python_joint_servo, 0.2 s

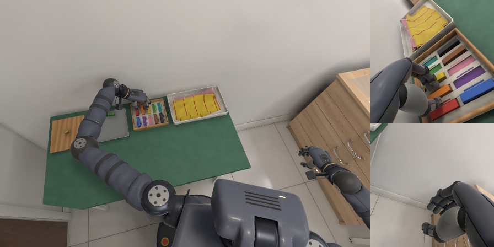R joints 86 91 -82 137 -115 54 -140, 442 -300 111, 17 4 -99, 95 25 17, 25, tips 15 27 125, 21 67 125, 4 67 125, -12 67 121, -28 69 109. L joints 78 78 -82 70 124 -72 -73, 500 512 34, 0 0 -100, -53 85 0, 17, tips 15 -32 124, 24 -63 125, 6 -64 126, -10 -42 56, -22 -41 51. Torso joints 529. Base. Camera 20 145 924, 46 11 -88, 30 -95 3
right.servo_j([1.496, 1.594, -1.428, 2.386, -2.006, 0.934, -2.452])
right.gripper.move(0.025)
right.move_thumb(0.015, 0.027, 0.125)
right.move_index(0.021, 0.067, 0.125)
right.move_middle(0.004, 0.067, 0.125)
right.move_ring(-0.012, 0.067, 0.121)
right.move_little(-0.028, 0.069, 0.109)
left.servo_j([1.364, 1.368, -1.437, 1.228, 2.166, -1.262, -1.274])
left.gripper.move(0.017)
left.move_thumb(0.015, -0.032, 0.124)
left.move_index(0.024, -0.063, 0.125)
left.move_middle(0.006, -0.064, 0.126)
left.move_ring(-0.010, -0.042, 0.056)
left.move_little(-0.022, -0.041, 0.051)
torso.move(0.529)
base.move(0.000, 0.000, 0.000)

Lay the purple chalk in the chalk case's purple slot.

right.move_thumb(0.015, 0.026, 0.124)
left.servo_j([1.381, 1.370, -1.424, 1.232, 2.155, -1.285, -1.256])
left.move_index(0.024, -0.062, 0.126)
left.move_middle(0.006, -0.063, 0.125)
left.move_ring(-0.010, -0.040, 0.062)
left.move_little(-0.022, -0.041, 0.055)
